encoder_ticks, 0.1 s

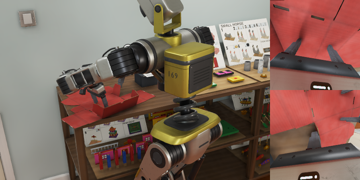R joints 61 29 -64 66 82 -77 30, 545 -139 59, 1 38 -92, 2 92 38, 0. L joints 64 19 -81 71 76 -71 -41, 497 32 17, 0 -26 -97, 100 -1 0, 90. Torso joints 392. Base. Camera -781 866 718, 71 -59 -38, -66 -75 -4
2741,2382,1322,2802,2983,1169,2389,0,2776,2260,1129,2859,2916,1238,1585,90,392,0,0,2048

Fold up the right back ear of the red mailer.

2754,2341,1304,2787,2954,1164,2425,0,2765,2254,1124,2844,2910,1252,1576,90,391,0,0,2048
